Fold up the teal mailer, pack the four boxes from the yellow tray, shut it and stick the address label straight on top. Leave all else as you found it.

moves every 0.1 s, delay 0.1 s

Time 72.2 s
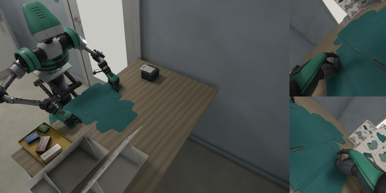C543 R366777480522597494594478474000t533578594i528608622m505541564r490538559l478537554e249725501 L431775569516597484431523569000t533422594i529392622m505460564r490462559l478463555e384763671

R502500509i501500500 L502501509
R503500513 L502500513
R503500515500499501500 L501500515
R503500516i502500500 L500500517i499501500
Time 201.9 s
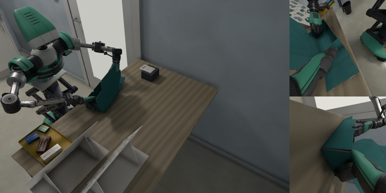C543 R407770507564571471541500591005t513537623i521556626m504557625r488558621l473558609e292715468 L433759591509597522537476590029t555396575i528356596m505348603r482355597l460377585e392732663

R501505497r500500499 L507496536495495501500i499499499
R500504498t500499500i500501500m500501500r500501500l500501500 L503499540492490503500i499501501m499499499r500500501e480493541
R501501498 L500501542489487504500m498498499
R501498498t500499500m500501500r500501500l500502500 L497503542487485504500i500501501m498498499r501501501
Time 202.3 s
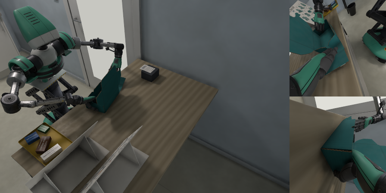C543 R407770506564571471541501591009t513535624i521558625m504559625r488559621l473559609e292714468 L434758607504599512526487596030t555396575i527356596m506347602r482355598l460377585e385730679

R501492498500500499500t500495500i500505500m500505500r500505500l500506500 L495507539487485503500
R500485499501500501500t501491500i500511499m500508500r500508500l499511500e499490499 L492512535487486502500r501500500
R499475500503500506500t501495500i500507500m500505500r500505501l500507500 L490517531487486501500r500501500
R497466501505500512500t501493500i500507500m500506500r500506501l500507500 L488522528487486501500
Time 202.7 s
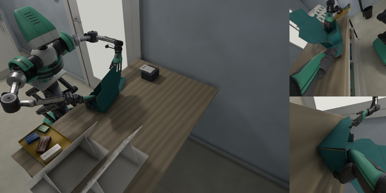C543 R407762506560575473541500591023t514528624i521567625m504565625r488566621l473568609e292711468 L431764622500600491504509600030t555396575i527357597m505346602r483359602l460377585e370718698

R496460502507500516500m500504500l500504500e506491501 L487526525487486500500r500501500e476428516
R497459503508500518500t501495501i500505500m500506500r500506500l500506500e516483504 L488529524487486499500r499495494
R498466506508500517500t501496501i500504500 L489532518487485498500
R501472511508499514500t501496500i500504500m500505500r500505500l500505500 L487537506489486499500e489503506
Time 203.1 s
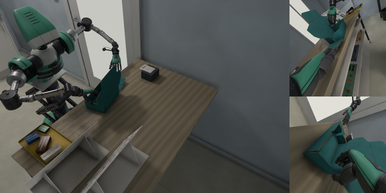C543 R405748508541589482541500591035t515522625i521572625m504572625r488572622l473574609e297705469 L426776629505596474484526595030t555396575i527357597m505346602r482358601l460377585e362696703

R502482516507499512500t500496500i500504500m500505500r500505500l499505500 L489531497493490499500r500497496e492513506
R503488518507499509500t500495500i500504500m500505500r500505500l499505500 L494516495r500501500
R503494519507499508500t500496500i500504500r500504500
R504495519507499507500t500495500i500505500m500504500r500504500l500504500 Lr500497495
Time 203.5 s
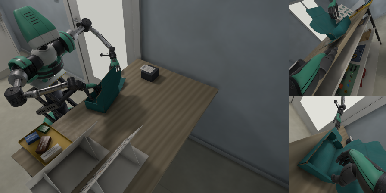C543 R405743515531595491540496592045t515517624i521576625m504577625r488577622l472580609e304703471 L424782628507595470479531593030t555396575i527357597m505346602r483360604l460377585e360699704

R505496520506499506500t500496500i500504500m500504500r500504500l500504500
R505497520506498506500t500495500i500505500m500505500r500504500l500504500
R505497521506498506500r500504500l500503500
R505498520506498506500t500495500i500504500m500504500r500505500l501502500e515499508
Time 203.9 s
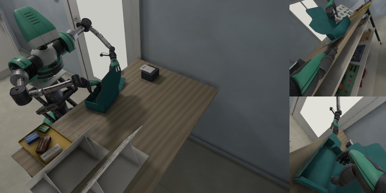C543 R407742524522597500538491592055t515512624i521582625m504582625r488582622l472585609e311703474 L424782628507595470479530593030t555396575i527357597m505346602r483358601l460377585e360699704

R505499519506499505500i500504500m500504500l500504500e514499508
R505500519506499504500t500495500i500505500m500505500r500504500l501502500e512501507
R505500520506499503500r500503500l500504499
R505502519505499503500t500495500i500504500m500505500r500505500l500504499
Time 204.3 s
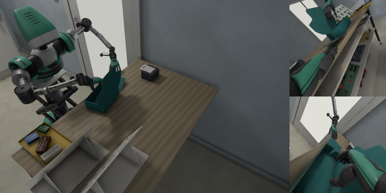C543 R409742532516598509537486592065t515507624i521587625m503587625r488587622l473588609e317704477 L424782628507595470479530593030t555396575i527357597m505346602r483358601l460377585e360699704

R506501519505499502500t500496500i500504500r500504500l500503499
R506503519505499501500t500495500i500505500m501505500r500505500l500503499
R506504519505499501500t500496500r500504500l500504499
R506504518504500500500t500495500i500504500m500505500r500505500l499505498
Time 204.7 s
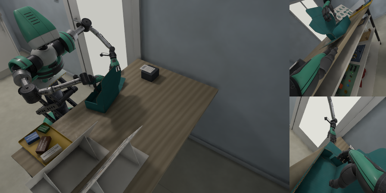C543 R412743541513598517536480591077t514501624i521593625m504593625r487594622l473595607e322706480 L424782628507595470479530593030t555396575i527357597m505346602r483358601l460377585e360699704

R506504518504500500500t500495500i500504500m500504500r500504500l500504498
R506504518504500500500t501495500i500505500m500505500r500504500l500504498e509504507
R507505519505499500500t501496500i500504500m500504500r500504500l499506497e509504508
R507505519505499500500t500496500i500504500m500504500r500504500l499506497
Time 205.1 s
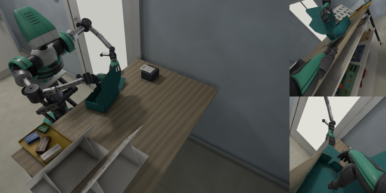C543 R415745548513597522536475590088t515495624i521598625m504598625r487598622l473596607e325708483 L424782628507595470479530593030t555396575i527357597m505346602r483358601l460377585e360699704

R506505519505500501500t500496500i500504500m500505500r500505500l499506497
R506504518504500501500t500496499i500504499r500504500l499506497
R506504518504500500500t500496499i500503499m500505500r500505500l499506497
R506504519504499500500t500497499i500503499m500504500l499506497
